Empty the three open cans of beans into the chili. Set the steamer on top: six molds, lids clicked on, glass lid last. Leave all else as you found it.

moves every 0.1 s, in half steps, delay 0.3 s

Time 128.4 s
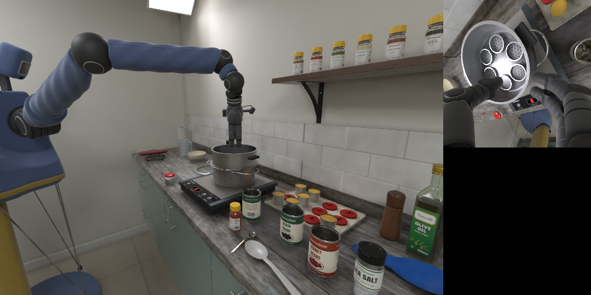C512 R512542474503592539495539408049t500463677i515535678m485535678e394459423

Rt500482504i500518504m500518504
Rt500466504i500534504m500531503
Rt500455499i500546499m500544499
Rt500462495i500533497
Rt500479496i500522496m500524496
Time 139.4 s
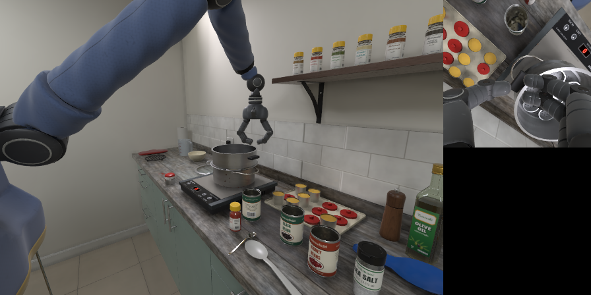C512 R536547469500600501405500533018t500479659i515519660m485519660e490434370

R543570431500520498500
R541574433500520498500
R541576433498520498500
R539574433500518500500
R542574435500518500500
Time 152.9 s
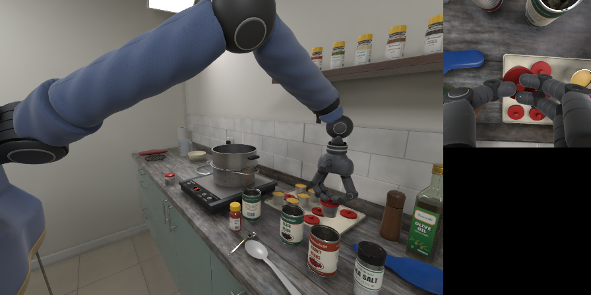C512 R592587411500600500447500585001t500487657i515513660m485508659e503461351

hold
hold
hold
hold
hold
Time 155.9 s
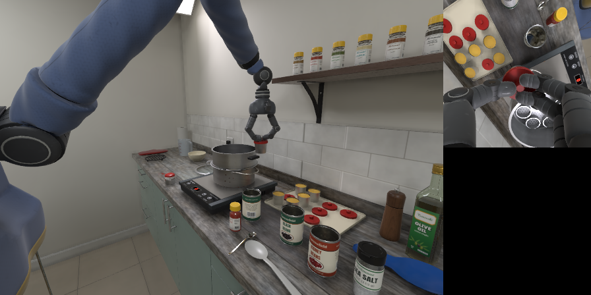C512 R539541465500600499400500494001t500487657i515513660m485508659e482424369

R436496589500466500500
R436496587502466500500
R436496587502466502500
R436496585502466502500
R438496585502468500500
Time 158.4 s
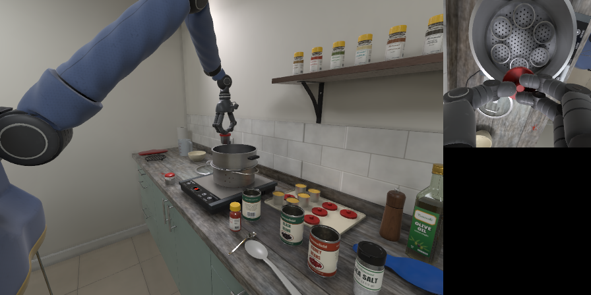C512 R503541517500600500426500432001t500487657i515513660m485508659e473420409

hold
hold
hold
hold
hold
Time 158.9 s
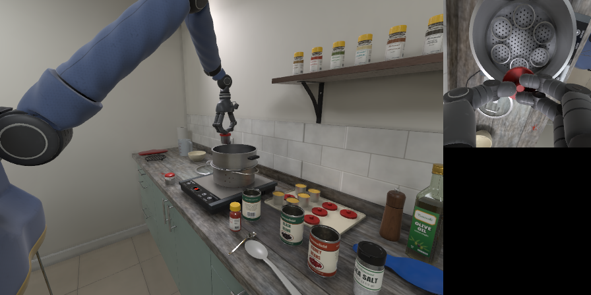C512 R503540516500600500426500432001t500487657i515513660m485508659e473420409

R498506496
R496520496
R496536496
R498548496
R498556496
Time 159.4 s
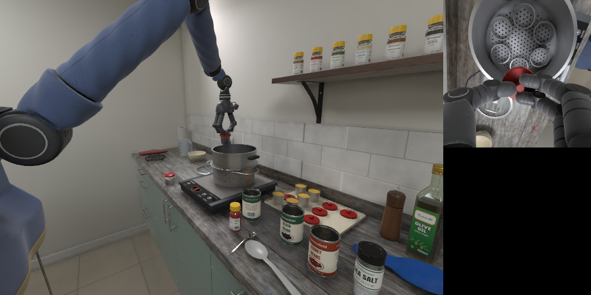C512 R503542516500600500426500432001t500487657i515513660m485508659e474420409

R498556496
R498550496
R498540496
R498528496
R498518496
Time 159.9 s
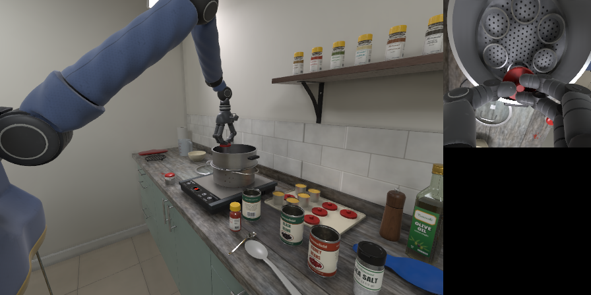C512 R503556516500600500426500432001t500487657i515513660m485508659e479427411

R498510496
R498504496
hold
hold
hold
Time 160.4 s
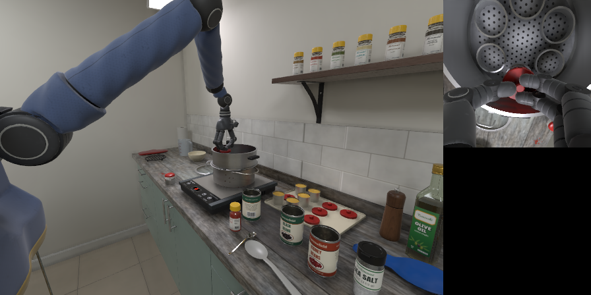C512 R503563516500600500426500432001t500487657i515512660m485508659e482431413

hold
hold
hold
hold
hold
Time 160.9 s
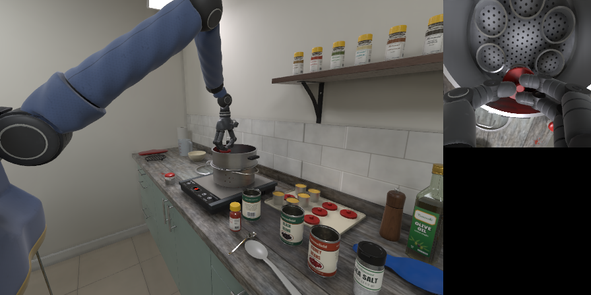C512 R503563516500600500426500432001t500487657i515512660m485508659e482431413

hold
hold
hold
hold
hold
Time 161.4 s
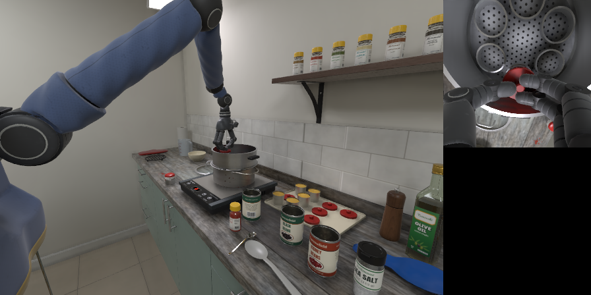C512 R503563516500600500426500432001t500487657i515512660m485508659e482431413

hold
R498500498i500496499
R498498498t500500499i500499499m500502500
Rt500496501i500504500m500507501
Rt500493501i500507500m500511501
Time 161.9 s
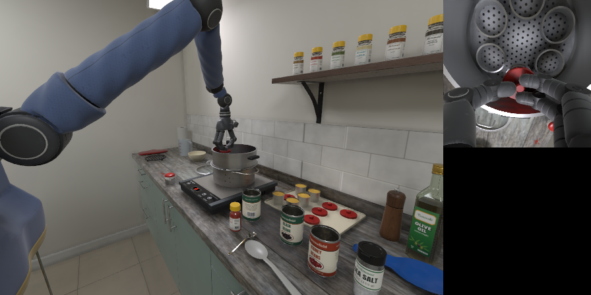C512 R503563516500600500426500432001t500487657i515512660m485508659e482431413

Rt500492501i500507501m500511501
Rt500494501i500506501m500509501
Rt500496501i500505501m500506501
R500498496i500504501
hold
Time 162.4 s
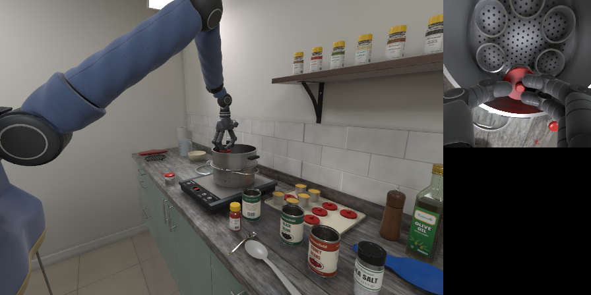C512 R503563516500600500426500432015t500480658i515518659m485518659e482431413

hold
Rt500501500
Rt500503499i500499500m500499500
R498494496t500505498i500497499m500497499
R498480496
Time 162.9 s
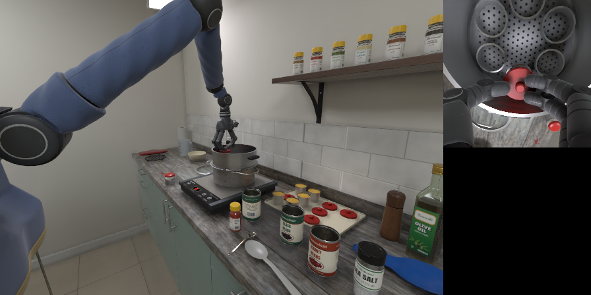C512 R503563516500600500426500432021t500478658i515521660m485522660e482431413

R502464494t500503499
R511450479500506500500t500497502i500501501m500500501
R523446460500512500500i500501501
R542458435500520500500
R558476414500526500500
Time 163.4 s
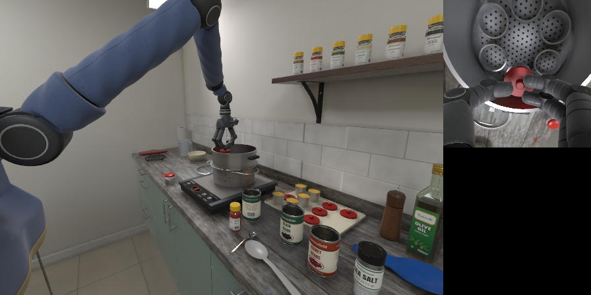C512 R503559516500600500426500433014t500483657i515519659m485519659e481430412

R567490401500532500500
R573498395500534500500
R574500390498536500500
R572500391498536500500
R572500391498536500500
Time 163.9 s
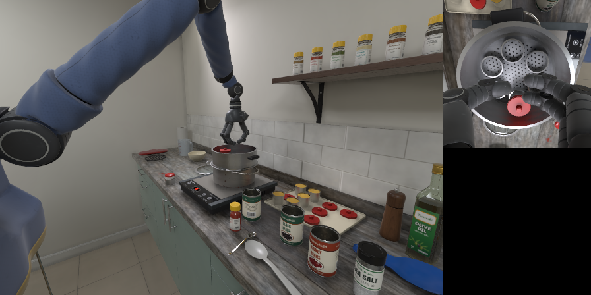C512 R517552496500600501413500451018t500479659i515519660m485520660e482426395

R573502393500534500500
R569510397500534498500
R565522403498536498500
R556546414498536500500
R549568426498536500500
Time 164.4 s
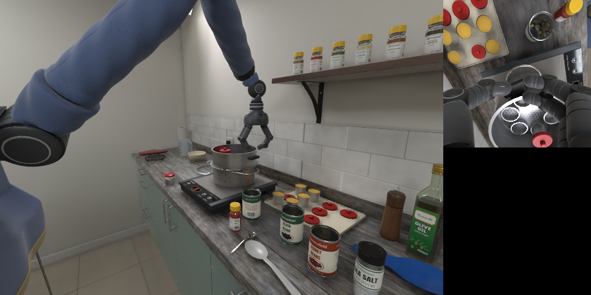C512 R537553467499600501402500482018t500479659i515519660m485520660e485428374

R542590439498534498500
R536602447498534498500
R541602453500536498500
R553590456500536498500
R574568467500534498500
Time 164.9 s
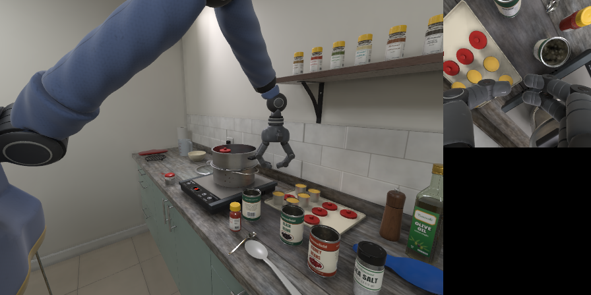C512 R551570447499600500401499514018t500479659i515519660m485520660e491437361

R592548475500534498500
R609530484498536498500
R622520489498536498500
R626514493500536498500
R626514493500534498500
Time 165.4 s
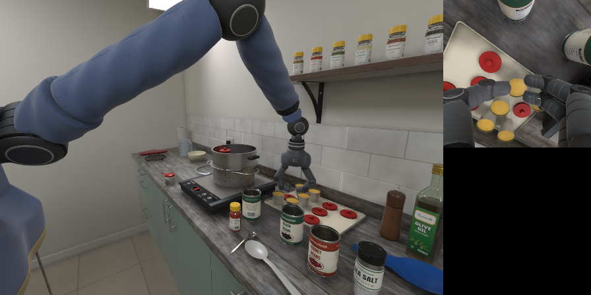C512 R571590437499600500411499545018t500479659i515519660m485520660e501453360

R624514491500534496500
R622514493500534496500
R614512494500532496500e523602623
R604512495498530496500e513604627
R578506496498522496500e507594604
